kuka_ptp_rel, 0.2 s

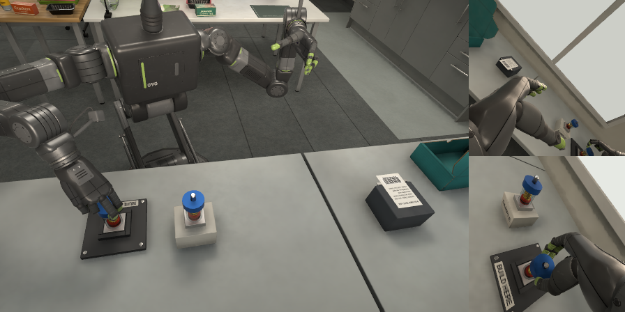R joints 115 70 -90 109 -93 66 -159, 527 -295 108, -2 0 -100, 93 36 -2, 43, tips 15 16 125, 24 75 126, 7 75 125, -10 43 56, -22 42 51. L joints 39 49 38 131 88 -86 92, 410 296 313, 36 -92 -17, -92 -38 8, 96, tips 15 12 123, 21 -106 124, 4 -106 125, -13 -107 122, -28 -104 102. Torso joints 155. Camera 961 -248 668, -57 39 -72, 50 86 7

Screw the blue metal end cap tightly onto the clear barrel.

R: PTP_REL {A1 -0.43, A2 0.06, A3 -0.14, A4 0.09, A5 -0.33, A6 -0.45, A7 0.06}
R: GRIP(28.9)
L: PTP_REL {A1 0.01, A2 0.00, A3 -0.08, A4 -0.03, A5 -0.04, A6 0.04, A7 -0.02}
